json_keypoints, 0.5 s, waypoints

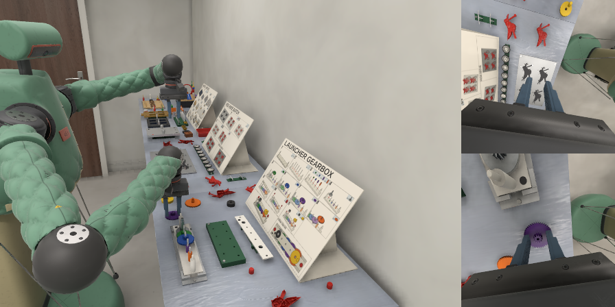R 517 -280 19, 0 0 -100, -100 -3 0, 32. L 568 52 291, 0 0 -100, -100 -3 0, 25. Base. Camera 449 -1209 613, 27 89 -37, 96 -28 3
{"right": {"points": [517.2, -279.2, 138.5, 542.8, -278.8, 18.5, 490.9, -280.3, 18.6]}, "left": {"points": [567.7, 52.5, 410.6, 545.2, 51.8, 290.6, 590.1, 52.9, 290.6]}, "base": [0.0, 0.0, 0.000]}

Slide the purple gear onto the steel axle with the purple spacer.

{"right": {"points": [516.8, -280.7, 138.4, 527.0, -279.9, 18.4, 507.0, -280.5, 18.4]}, "left": {"points": [567.7, 52.6, 410.6, 545.1, 52.0, 290.6, 590.1, 53.1, 290.6]}}
